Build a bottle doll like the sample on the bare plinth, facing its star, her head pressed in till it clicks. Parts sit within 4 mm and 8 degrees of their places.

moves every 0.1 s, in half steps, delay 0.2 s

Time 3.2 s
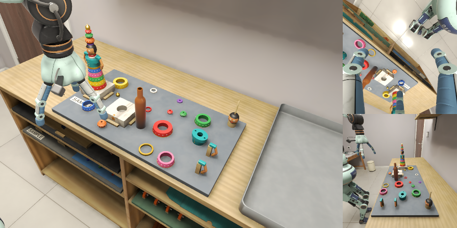C541 R444600364500600500405500530142t500418647i571541647m429541647e385493318

hold
B501498499
B504494496
B508489492
B511483488
B514478485
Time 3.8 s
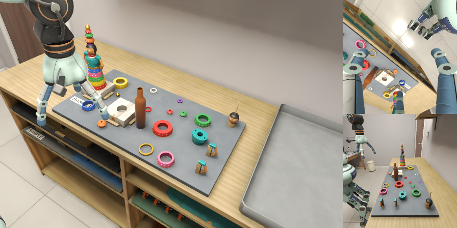C541 R446600363500600500405500531142t500418647i571541647m429541647e386493318

B517473481
B520470479
B522467477
B523464475
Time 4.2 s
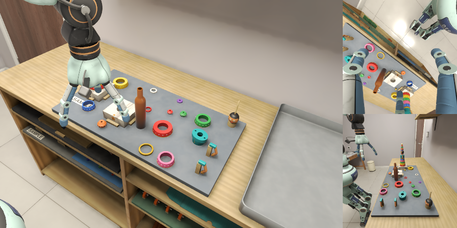C541 R460600363500600500406500535142t500418647i571541647m429541647e397493321

B523463474
B523464474
B523464475
B523465476
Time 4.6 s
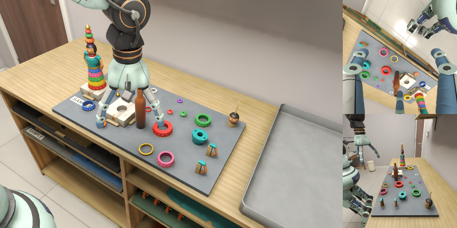C541 R483600362500600500409500542142t500418647i571541647m429541647e416493324

B521468478
B518472480
B516476483
B512481486
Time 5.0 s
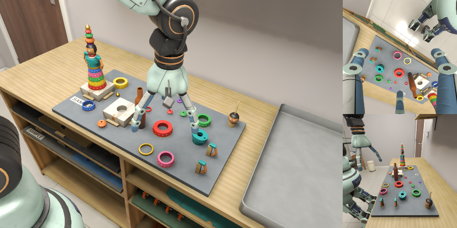C541 R503600359499600500412500548142t500418647i571541647m429541647e434493326

B509486490
B506491494
hold
hold
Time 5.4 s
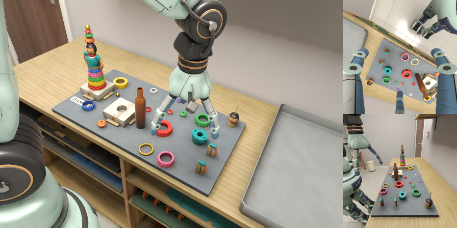C541 R513600356500600500414500552142t500418647i571541647m429541647e445493326

hold
hold
hold
R496518518500502500500t500507500i494497500m506497500
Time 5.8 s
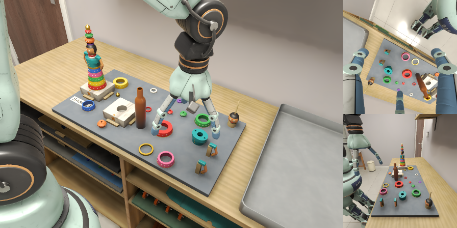C541 R513600356500600500414500552142t500418647i571541647m429541647e446493326

R489538538t500512500i490494500m510494500
R485560559500504500500t500511500i490494500m510494500
R483572573500506500500t500509499i491495499m509495499
R479580581502506499500t500506500i491495500m509495500
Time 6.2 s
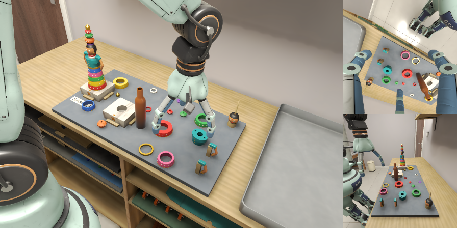C541 R512605362500600500415500553130t500427647i563537647m437537647e448494328

R477580583503506500500t500505500i490495500m510495500
R477580583503506500500t500506500i490494500m510494500
R479582584502506499500t500507500i490494500m510494500
R479582584502506499500t500508500i496498500m504498500
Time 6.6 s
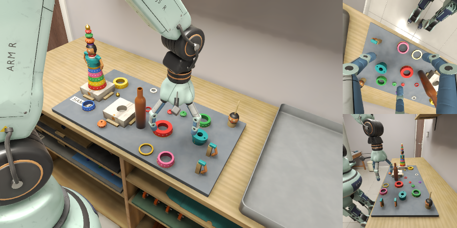C541 R508622379500600499418500557108t500435647i552531647m448531647e458498338

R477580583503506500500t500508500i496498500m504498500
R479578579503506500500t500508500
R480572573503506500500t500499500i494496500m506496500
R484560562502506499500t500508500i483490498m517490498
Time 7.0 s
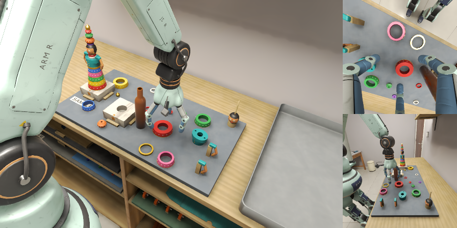C541 R503639396500600499420500560092t500444647i546527647m454527647e467508354

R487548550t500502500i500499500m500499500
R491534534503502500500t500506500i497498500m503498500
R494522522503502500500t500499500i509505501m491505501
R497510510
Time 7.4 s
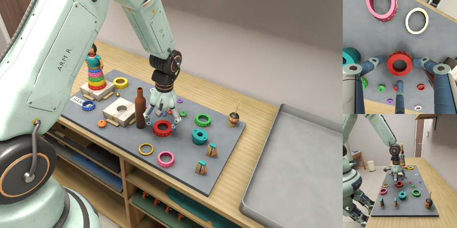C541 R500652409500600499422501563074t500450647i537521646m463521646e471518367

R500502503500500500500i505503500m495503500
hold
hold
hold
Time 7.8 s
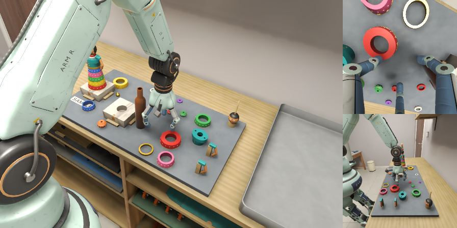C541 R500654411500600500422500563085t500449647i544525647m456525647e471520370

R506488491500506500500
R514480479500512500500
R524484462500520500500
R531494449500526500500
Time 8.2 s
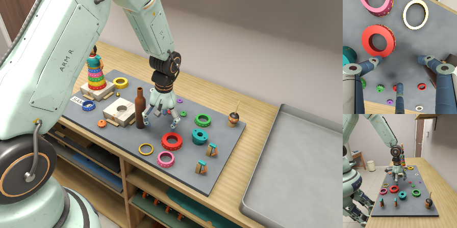C541 R501652409500600500424500565086t500449647i544525647m456525647e471519369

R533502450500526500500
R526506458500524500500
R520506470500518500500
R511504482500510500500
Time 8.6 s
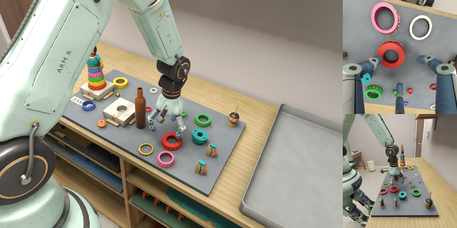C541 R507651399500600500437500578086t500449647i544525647m456525647e474517364

R506504491
hold
hold
hold
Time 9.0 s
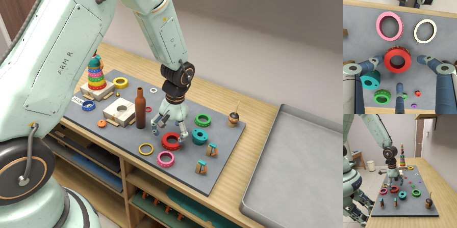C541 R509652396500600501443499582086t500449647i544525647m456525647e476517362

R503518490
R507538482
R508540487
R504530495
R500516500
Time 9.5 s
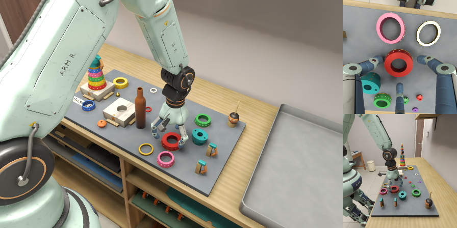C541 R510656394500600500443500582086t500449647i544525647m456525647e478519363

hold
hold
hold
Rt500511500i491495500m510495500
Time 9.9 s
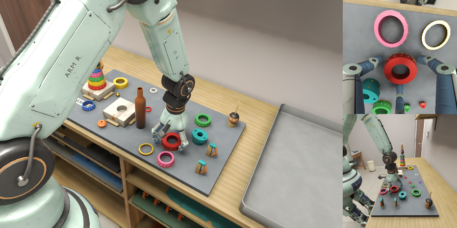C541 R510660394500600500443500582086t500449647i544525647m456525647e480521365

Rt500507499i492495499m508495499
Rt500503500i497498500m503498500
Rt500502500i498499500m501499500
Rt500512498i486493497m514493497
Rt500522495i474485492m526485492
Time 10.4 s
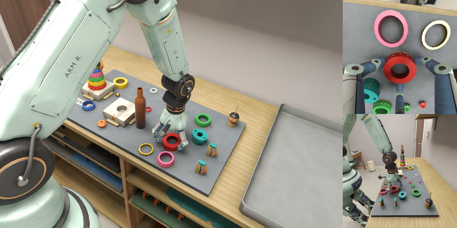C541 R510660394500600500443500582073t500455647i539522647m461522647e480521365

Rt500527491i467481486m533481486
Rt500523493i471483489m529483489
R500492500t500520495i475486492m525486492
R500478500500502500500t500517496i478488493m521487493
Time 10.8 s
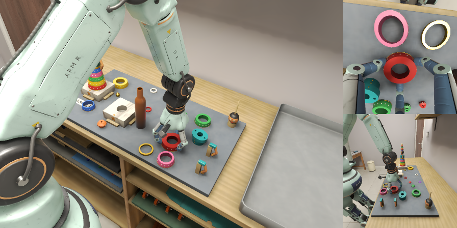C541 R510660394500600500443500582067t500459646i536521646m464521646e480521365

R489462498498506501500t500515496i480489494m519488494
R472448496498510501500t500513497i482490495m518489495
R452434493500516500500i483490495m517490495
R434422495500522500500i483491496m516490496
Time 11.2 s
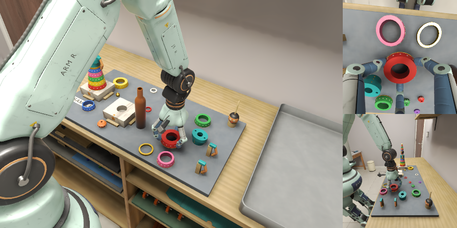C541 R508654393500600500445500583067t500459646i536521646m464521646e478518363

R424414500500528500500t500513498
R422414504498530501500
R418412512498532501500
R420414520500534503500
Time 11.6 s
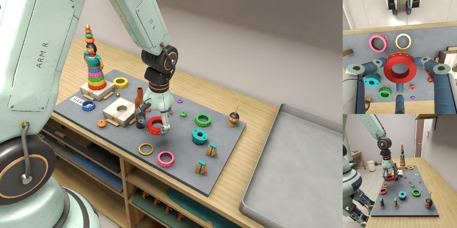C541 R494637393501600500460500592068t500458646i537521646m464521646e464506354

R421420532500538503500t500512497i484491496m515491496
R421424545500542503500
R425438560501542502500i485492496
R430454576501544502500
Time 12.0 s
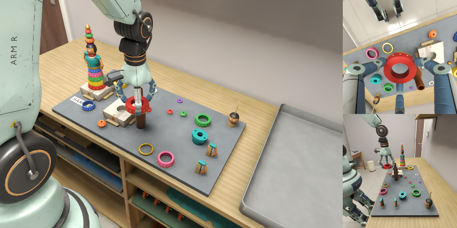C541 R477619398500600500486500599068t500458647i537521646m464521646e450498343

R440484586500544503500i484491496
R453518586500540503500
R466554578501532502500
R477584565501524502500
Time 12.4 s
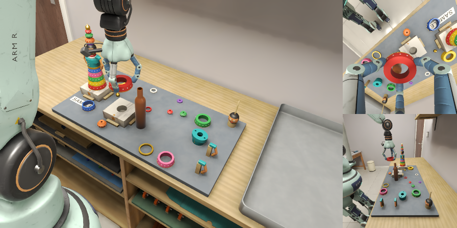C541 R464612414500600500518500598068t500458646i537521646m464521646e446498345

R485600549501516502500
R493606533501512502500
R496596518
R499582508502502499500
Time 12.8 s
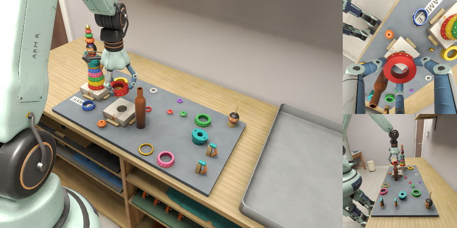C541 R459630427500600499534501594068t500458646i537521646m464521646e448507363

R500558503
R500540500
R500524500
hold
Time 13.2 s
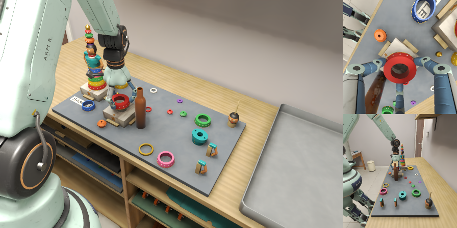C541 R459646428500600499536500593068t500458646i537521646m464521646e450516374

R500502500
hold
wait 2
R506506498
R511512494
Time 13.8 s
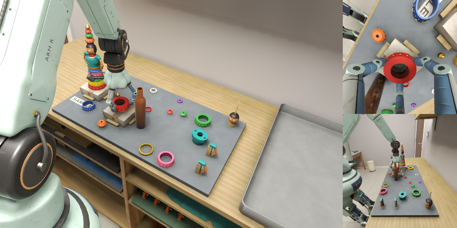C541 R459648428500600500536500593068t500458646i537521646m464521646e450517376

R509514496
R504512499
R501508502
hold
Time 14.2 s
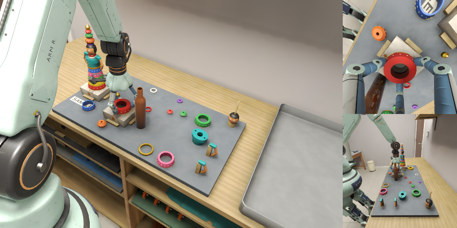C541 R461650428500600500536500593068t500458646i537521646m464521646e451518377

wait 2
Rt500506499i492495499m508495499
Rt500500499i500500501m501500500
R500498500t500498500i502501500m498501500
Rt500496500i503502500m496502500
Rt500493501i506504500m494504500
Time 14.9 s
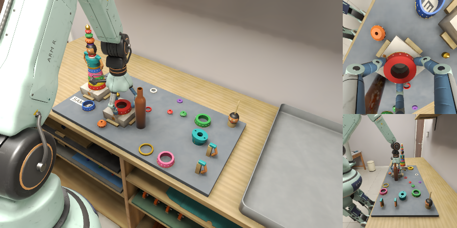C541 R461651428500600500536500593069t500457646i537521647m463521647e451519377

R500496500
R502482503500502500500t500496500i503502500
R507466510500508500500
R522464536500524500500m499500500
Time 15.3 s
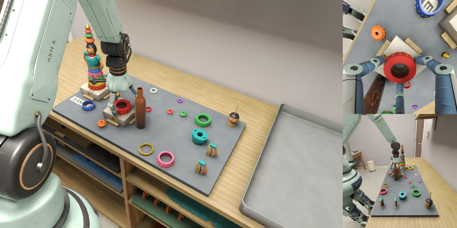C541 R461650428500600500536500593081t500451647i542524647m458524647e451518377

R537474565500540500500
R538490587501554502500
R532500599501564502500
R518508599500568500500
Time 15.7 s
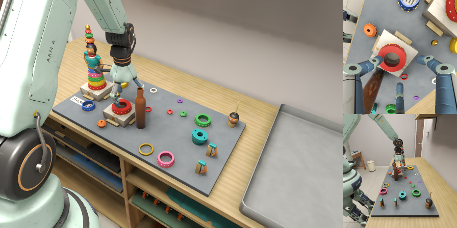C541 R465644435500600500551500586084t500450647i543525647m457525647e453519377

R501514594500566500500
R482518592502566499500
R464520588502568499500
R448520580502566499500
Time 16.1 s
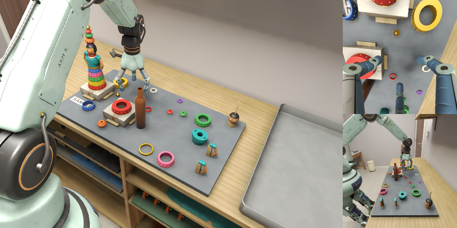C541 R470645456499600499585501552084t500450647i543525647m457525647e455532388

R436520574503562500500
R435518560503554500500
R441516548502544499500
R456512531502528499500
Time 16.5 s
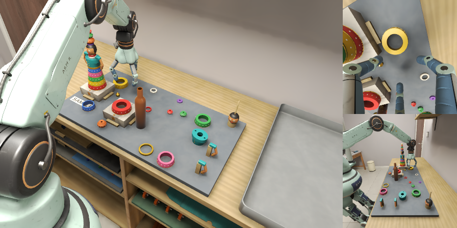C541 R460649474500600499600500506084t500450647i543525647m457525647e449547398

R469508519501518502500
R484502509
hold
hold
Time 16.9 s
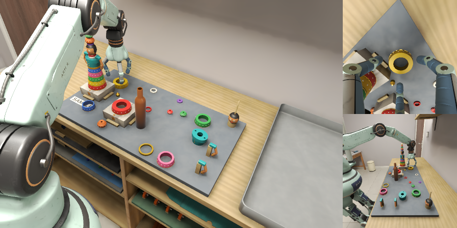C541 R450652482500600500598500481084t500450647i543525647m457525647e444555402

hold
R507520500t500503500i497498500m503498500
R513538498t500507499i491495499m509495499
R510540497t500503500i496498500m504498500
R504528499t500499500i501501500m499501500
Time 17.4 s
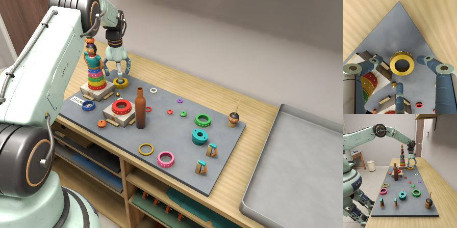C541 R449653482500600500598500481083t500450647i543524647m457525647e444557403

R500514500
Rt500498500
R500502500
hold
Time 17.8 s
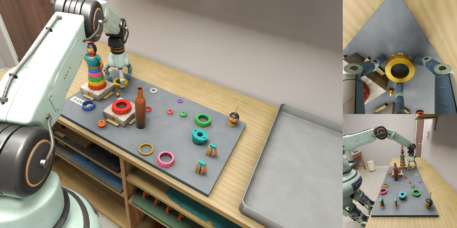C541 R451660482500600500598500481078t500452646i540523647m460523647e445560404

hold
hold
Rt500511500i491495500m510494500
Rt500507500i492495499m508495499
Rt500504500i497498500m503498500
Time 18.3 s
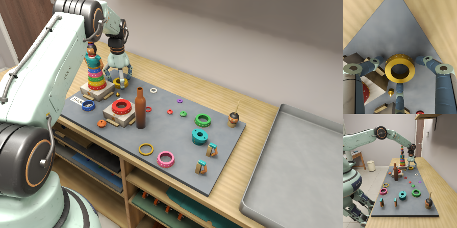C541 R451660482500600500598500481080t500452646i541524647m458524647e445560404

Rt500504500i496498500m504498500
Rt500511498i487493497m513493497
Rt500521494i475485491m525486491
Rt500526491i468481485m532482486
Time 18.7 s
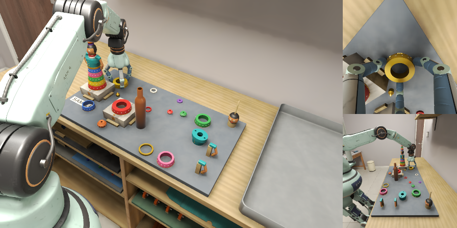C541 R451660482500600500598500481065t500459647i535520647m465520646e445560404

Rt500522493i472484488m527484489
R500490500t500519494i475486490m524485491
R500472500t500517495i477488492m521486492
R504450495t500516496i479489493m520487493
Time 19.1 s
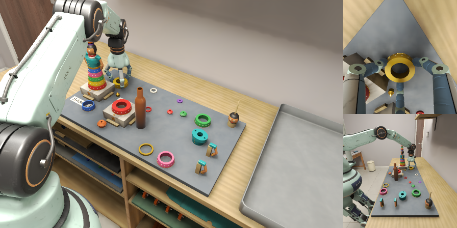C541 R451660482500600500598500481061t500462646i534519646m467520646e445560404

R512432483500502500500t500515496i480489493m519488494
R525428463500504500500t500514496i480489494m518489494
R541434441500506500500i481490494
R545450421499506498500
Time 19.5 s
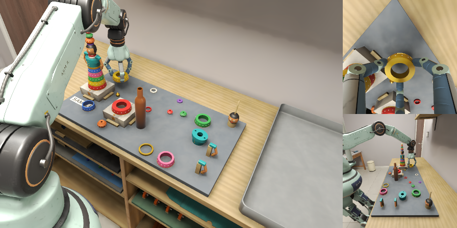C541 R453648479500600501598500480061t500461646i534519646m467519646e445553401

R544468406497508500500m517489494
R535484398498508501500
R526498392498508501500
R513506392499508498500
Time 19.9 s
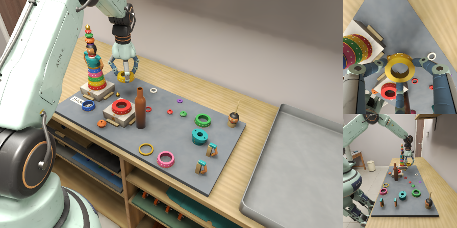C541 R462639461500600501597500475061t500461646i534519646m467519646e450533390

R499512400499508498500
R492514413497506500500
R490514430498504501500
R489512446498504501500
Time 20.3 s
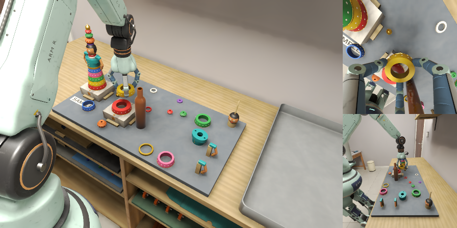C541 R463640439500600501595500469061t500461646i533519646m467519646e451519378

R489508463
R493504480
hold
hold
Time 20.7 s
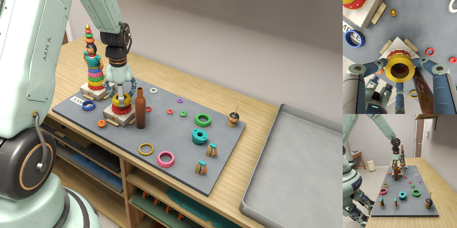C541 R461643428500600501594500467061t500461646i533519646m467519646e451515373

hold
hold
hold
R502508499
R502516499
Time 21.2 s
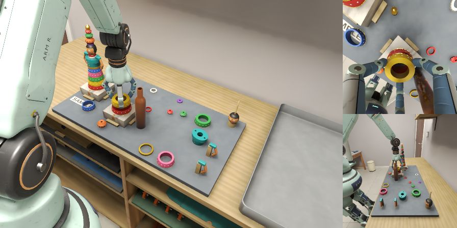C541 R461643428500600500594500467061t500461646i533519646m467519646e451514373

R502518499
R500512500
R500506500
hold
